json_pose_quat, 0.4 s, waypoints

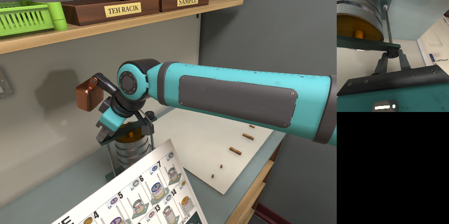R 713 348 1057, 46 40 -79, -66 75 0, 30. Base. Camera 252 413 1407, 71 -43 -56, -54 -84 -3
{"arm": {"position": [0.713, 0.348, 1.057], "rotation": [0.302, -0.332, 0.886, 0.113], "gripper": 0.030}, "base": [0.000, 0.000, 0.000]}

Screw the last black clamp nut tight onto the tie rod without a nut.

{"arm": {"position": [0.712, 0.349, 1.056], "rotation": [0.322, -0.051, 0.945, 0.017], "gripper": 0.021}}
